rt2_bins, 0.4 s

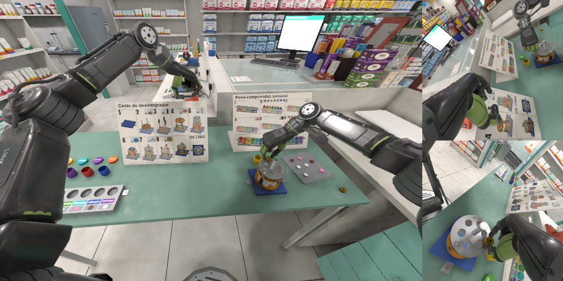R 550 -146 114, 1 0 -100, -26 97 0, 8, tips 10 31 124, 18 63 125, 7 45 70, -10 42 62, -21 41 56. L 604 201 321, 0 -1 -100, -64 77 0, 16, tips 17 -25 107, 17 -69 108, 7 -44 74, -10 -41 66, -21 -39 60. Base. Camera 109 16 557, 74 14 -66, 19 -98 0

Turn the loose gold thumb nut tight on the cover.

0 128 128 128 128 128 128 218 126 116 130 126 139 130 128 128 128 128 128 128 128 128 128 128 128 128 128 128 128 211 128 128 128 128 128 128 128 128 128 128 128 128 128 128 128 128 128 128
